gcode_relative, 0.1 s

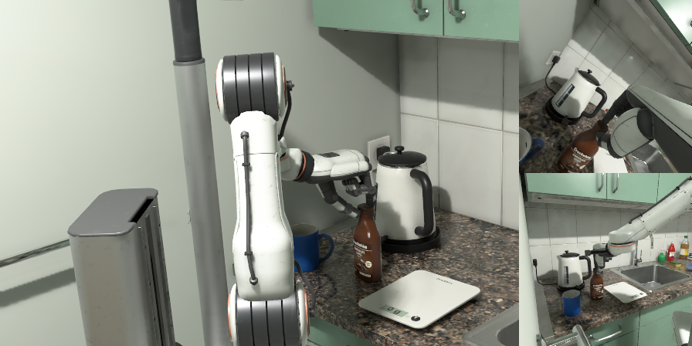R 200 553 178, 37 26 -89, 72 52 45, 8, tips 22 49 175, 22 94 179, 9 64 90, -14 61 80, -32 60 73. Camera 225 -1113 793, -14 94 -30, 99 12 -8

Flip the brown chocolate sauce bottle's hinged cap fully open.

G91 G1 X0.5 Y-0.3 Z-0.5 A0.6 B-0.8 C0.0 S0.0
